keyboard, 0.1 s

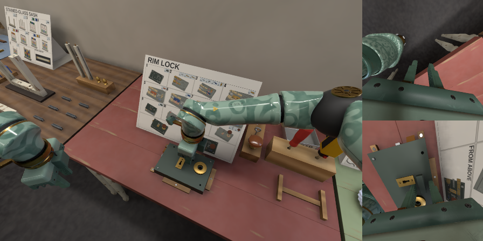R 33 525 302, 0 100 0, 43 0 90, 32. L -333 470 199, 0 100 1, -24 -1 97, 28. Base. Head 0 48. Camera 566, 0 74 67, 100 0 0

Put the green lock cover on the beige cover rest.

R> f1 s1 x32
